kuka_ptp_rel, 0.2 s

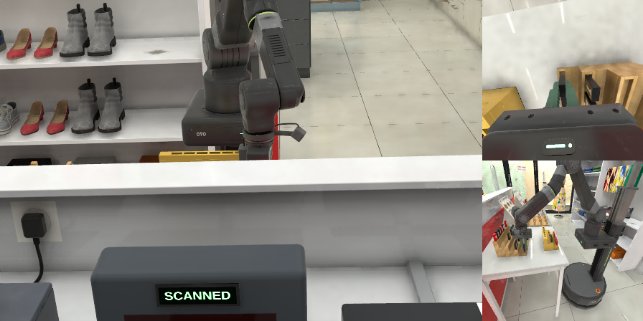R joints -20 54 73 0 53 -69, 627 135 64, 0 0 -100, 100 -2 0, 11. Torso joints 475. Base. Camera 2020 252 751, -91 -10 -40, -9 99 -5

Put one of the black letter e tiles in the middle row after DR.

PTP_REL {A1 0.18, A2 -4.39, A3 1.28, A4 -0.01, A5 3.11, A6 -0.17}
GRIP(7.0)
